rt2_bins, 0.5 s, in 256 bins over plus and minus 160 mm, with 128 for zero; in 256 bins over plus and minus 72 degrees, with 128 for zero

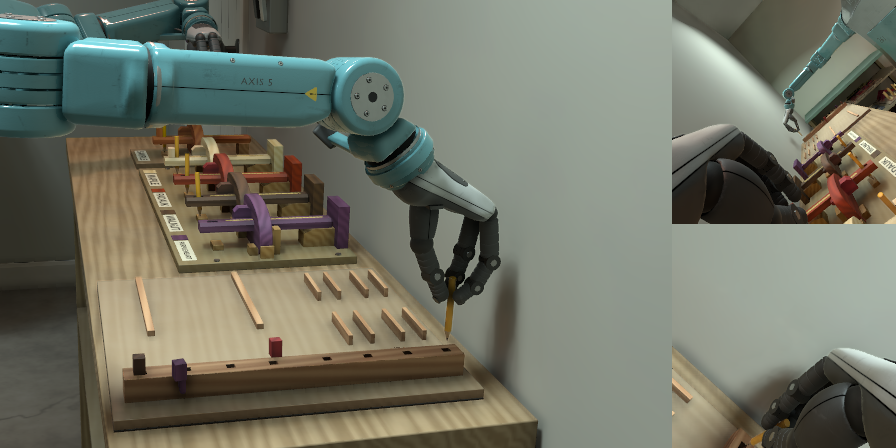R 607 -484 101, 4 0 -100, 100 0 4, 0, tips 15 39 124, 24 50 125, 6 55 125. L 516 385 163, 4 -53 -85, -7 84 -53, 5, tips 16 -37 125, 21 -56 125, 4 -57 125. Base. Camera 232 -1303 424, 29 92 -28, 96 -29 4

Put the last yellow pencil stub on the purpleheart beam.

0 125 137 129 128 128 130 255 128 128 128 128 128 128 128 128 128 128 115 128 128 128 128 240 128 128 128 128 128 128 128 128 128 128 128 128
